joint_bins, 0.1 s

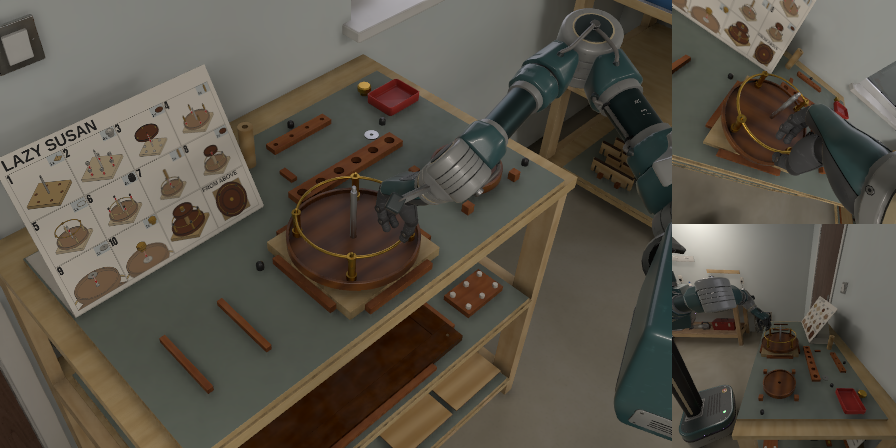R joints 113 47 -111 125 -116 88 -71, 495 -145 157, 0 1 -100, 87 -50 0, 20, tips 15 29 125, 24 64 126, 6 65 125, -10 40 66, -21 39 60. Torso joints 649. Base. Camera 202 720 1066, 30 -64 -70, -91 -42 0

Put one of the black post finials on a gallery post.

129 128 129 128 129 128 127 53 128 128 128 128 128 128 128 128 128 128 128 128 128 128 128 128 128 128 128
